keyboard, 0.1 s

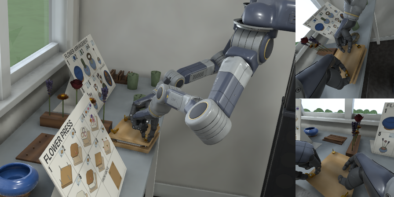R 25 674 1413, -8 82 -57, -99 -1 11, 10, tips 20 28 123, 17 62 123, 7 44 73, -10 41 65, -21 39 58. L 54 667 1307, -1 100 0, 59 1 -81, 8, tips 15 -30 124, 15 -64 125, 6 -43 74, -10 -40 66, -21 -39 60. Base. Camera 730, 3 37 93, 100 -9 0

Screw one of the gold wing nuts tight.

R> z11 L> e4 x1
